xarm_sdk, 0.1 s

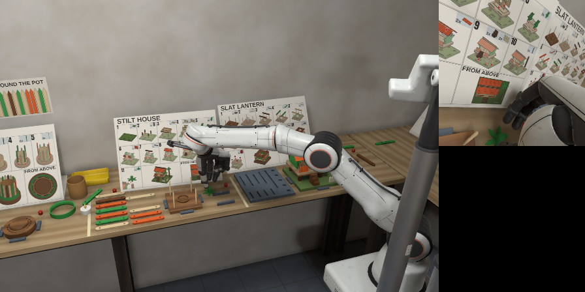R 609 467 58, 0 0 -100, 77 -64 0, 32, tips 22 40 177, 34 92 178, 9 93 178, -14 57 94, -30 56 85. Base. Camera -609 780 871, 85 -25 -46, -28 -96 -1
arm.set_servo_cartesian([608.6, 467.4, 58.0, 179.9, 0.0, 50.2])
arm.set_gripper_position(197)
arm.move_thumb(21.7, 40.0, 176.9)
arm.move_index(33.8, 92.5, 178.1)
arm.move_middle(9.1, 93.2, 178.0)
arm.move_ring(-13.8, 56.8, 94.3)
arm.move_little(-30.2, 55.8, 85.0)
base.move(0.0, 0.0, 0.0)

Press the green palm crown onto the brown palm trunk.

arm.set_servo_cartesian([608.8, 467.7, 57.7, 180.0, -0.1, 50.2])
arm.move_thumb(21.7, 40.1, 176.9)
arm.move_index(33.8, 92.7, 178.1)
arm.move_middle(9.1, 93.6, 177.8)
arm.move_ring(-13.8, 56.8, 94.4)
arm.move_little(-29.9, 55.9, 85.1)
base.move(0.0, 0.1, 0.0)
